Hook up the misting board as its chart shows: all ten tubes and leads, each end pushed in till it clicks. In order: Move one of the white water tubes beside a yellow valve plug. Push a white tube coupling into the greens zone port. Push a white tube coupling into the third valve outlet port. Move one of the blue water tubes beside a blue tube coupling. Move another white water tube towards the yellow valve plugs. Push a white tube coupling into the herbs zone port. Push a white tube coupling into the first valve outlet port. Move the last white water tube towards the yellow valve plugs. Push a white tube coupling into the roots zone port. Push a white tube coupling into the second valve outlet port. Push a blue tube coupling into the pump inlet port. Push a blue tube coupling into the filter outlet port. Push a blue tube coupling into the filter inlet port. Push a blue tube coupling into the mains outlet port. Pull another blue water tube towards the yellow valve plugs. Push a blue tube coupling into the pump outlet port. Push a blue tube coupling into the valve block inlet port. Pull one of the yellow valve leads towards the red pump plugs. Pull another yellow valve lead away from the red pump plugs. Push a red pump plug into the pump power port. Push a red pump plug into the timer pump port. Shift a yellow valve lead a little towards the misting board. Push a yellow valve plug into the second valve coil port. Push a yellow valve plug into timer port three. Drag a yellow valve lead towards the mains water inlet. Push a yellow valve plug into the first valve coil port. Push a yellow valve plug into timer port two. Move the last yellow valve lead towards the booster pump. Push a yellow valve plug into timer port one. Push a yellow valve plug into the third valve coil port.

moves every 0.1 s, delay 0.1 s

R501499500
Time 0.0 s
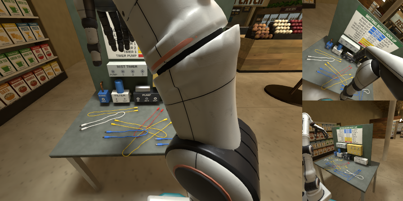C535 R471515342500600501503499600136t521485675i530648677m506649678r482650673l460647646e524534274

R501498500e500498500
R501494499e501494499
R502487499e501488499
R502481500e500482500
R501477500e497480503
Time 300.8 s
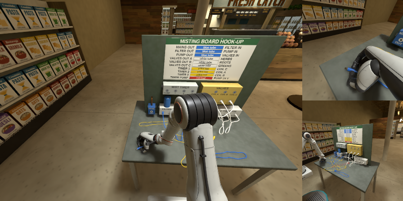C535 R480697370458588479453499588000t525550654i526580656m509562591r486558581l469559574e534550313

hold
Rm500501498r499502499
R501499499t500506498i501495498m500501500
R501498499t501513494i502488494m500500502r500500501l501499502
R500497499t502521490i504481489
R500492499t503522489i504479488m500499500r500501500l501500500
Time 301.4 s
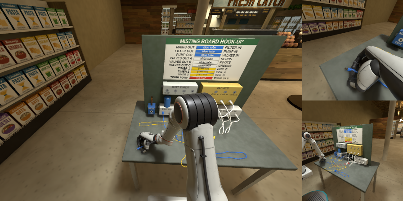C535 R480696370458588479453499588000t524551654i526579656m509564591r486560581l469558574e534549313

R501485500500501500500t503523489m500500499l500501499
R504475507500507497500t503522488i505478487m500501498r500501498
R507469515500513494500l500500499
R509472520499518492500
R510480523497522491500
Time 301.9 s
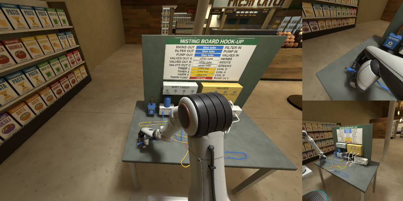C535 R482684376461591485470502595000t525552654i526579656m509564589r486561580l469559573e534541300

R510486526497524491500
R511489527497525491500
R511492527497525491500
R511492527497525492500
R511492527498526493500
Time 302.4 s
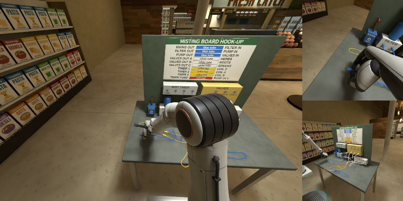C535 R488680390470595494516511598000t525552654i526579657m509564589r486561580l469559572e530540296

R511492528500527493500
R510494528501527493500
R510495527501526494500
R509496526501527495500
R509498525502527495500
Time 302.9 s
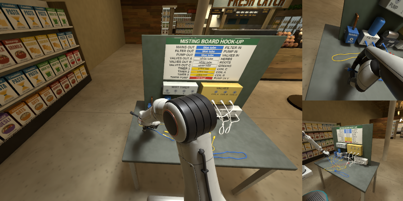C535 R494677406479598507562508578000t525552654i526579657m509564589r486561580l469559572e523545303

R509499525503527496500
R509499525504527497500
R508499525505527497500
R507499525505526497500
R507500525505526498500
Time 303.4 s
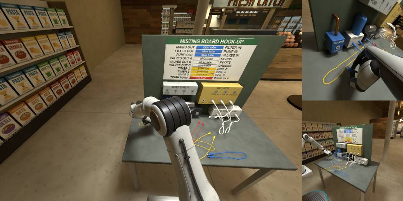C535 R499677421491597521592501538000t525552654i526579657m509564589r486561580l469559572e515557315

R508501524506526499500
R507501522507524500500
R505501519506520501500
R504500518505513501500
R503500516504507501500
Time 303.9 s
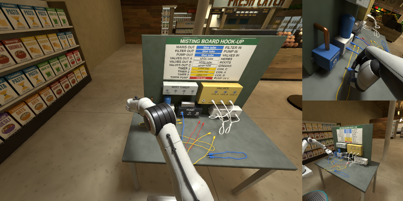C535 R502677433500595532600500500000t525552654i526579657m509564589r486561580l469559572e510571325

R502499509503504500500
R501499502501501500500
Rt502521489i504480488
Rt502517491i503484491m500500498r499501498l500501499
Rt501512494i502488494m500501497l500501498
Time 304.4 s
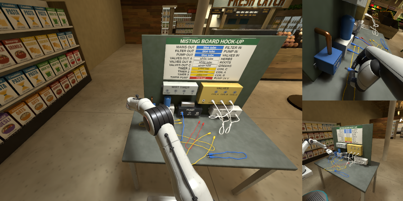C535 R502677436501594534600500496000t524552654i526579657m509564589r486561579l468559572e510574327

Rt501510495i502490495m500500499
R501499504503500500500l501500500
R501498513507501500500m500499501r500500501
R501498517508501500500
R501498514t502512494i502489494m500500501l501499501
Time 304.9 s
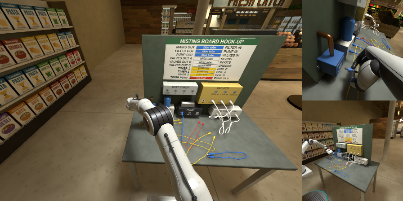C535 R502677441501591541600501496000t524551654i526579657m510564588r485561579l468560571e509576328

R501499509t502514493i503486493
R501498506t502516492i503485492
R502499504
R502499503i502484491
R501498503t503518491i503483491
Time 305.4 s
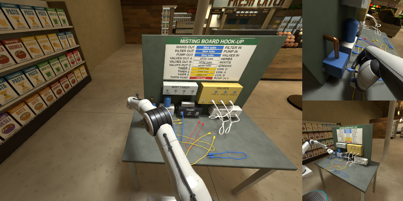C535 R502677445501591542600501495000t523551654i526579657m510564588r485561579l468559572e509578330

R501498503t504520490i504481489
Rt505522488i505479487
Rt505523488
hold
R501499500
R501499496
